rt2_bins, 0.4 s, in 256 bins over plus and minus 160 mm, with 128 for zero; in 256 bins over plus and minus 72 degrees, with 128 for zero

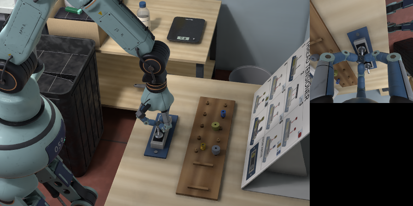R 423 6 85, 1 0 -100, -67 74 -1, 19, tips 0 -18 132, 14 7 132, -15 8 132. Base. Camera 718 -1069 1182, -20 71 -67, 97 24 -4

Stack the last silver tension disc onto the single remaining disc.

0 126 127 128 128 129 128 227 128 128 128 128 128 128 128 128 128 128 128 128
